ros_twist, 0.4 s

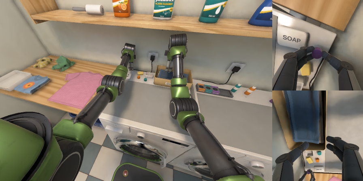R 777 -35 163, 7 0 -100, -100 -5 -7, 46, tips 0 -32 145, 12 31 147, -12 31 147. L 870 282 46, 6 2 -100, 96 26 6, 16, tips 0 17 144, 12 -17 147, -12 -16 147. Base. Camera 113 23 583, 66 18 -73, 27 -96 0

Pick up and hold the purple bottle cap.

right_twist: {linear: {x: 0.000, y: 0.000, z: 0.000}, angular: {x: 0.00, y: 0.00, z: 0.00}}
right_gripper: {position: 0.047}
right_thumb: {thumb_x: 0.000, thumb_y: 0.000, thumb_z: 0.000}
right_index: {index_x: 0.000, index_y: 0.000, index_z: 0.000}
right_middle: {middle_x: 0.000, middle_y: 0.000, middle_z: 0.000}
left_twist: {linear: {x: -0.026, y: -0.029, z: 0.062}, angular: {x: 0.00, y: 0.00, z: -0.02}}
left_gripper: {position: 0.002}
left_thumb: {thumb_x: 0.000, thumb_y: 0.000, thumb_z: 0.000}
left_index: {index_x: 0.000, index_y: 0.000, index_z: 0.000}
left_middle: {middle_x: 0.000, middle_y: 0.000, middle_z: 0.000}
cmd_vel: {linear: {x: 0.000, y: 0.000}, angular: {z: 0.000}}
